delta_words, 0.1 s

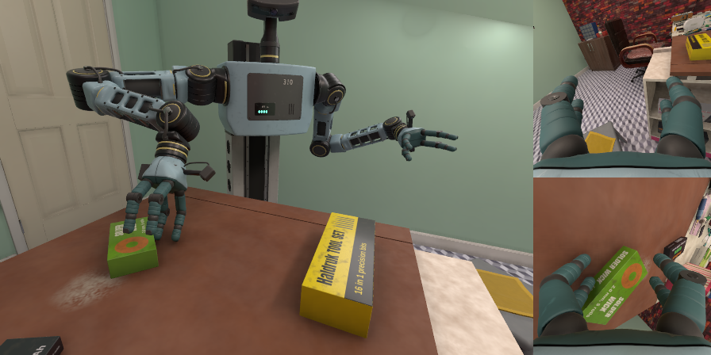R -193 236 404, -6 79 -61, -7 -61 -79, 82, tips 19 -49 131, 19 49 131, -19 49 131, -19 -49 131. L 500 145 767, 5 14 -99, -97 24 -2, 112, tips 19 66 131, 19 -66 131, -19 -66 131, -19 66 131. Camera 282, 1 31 95, 100 -2 0

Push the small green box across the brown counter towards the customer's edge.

R left 8 up 1 near 3 ccw 3 close 1t500500499i500499500m500499500r500501500 L right 0 tipaway 0
